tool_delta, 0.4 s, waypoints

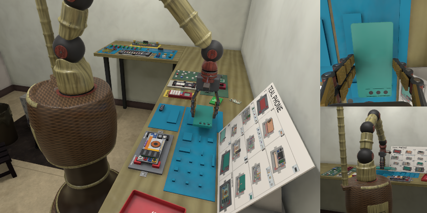R 203 509 808, 1 100 1, 97 -1 -24, 77. Camera 577, 1 51 86, 100 -2 0

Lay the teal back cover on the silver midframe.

R366394497501499500496
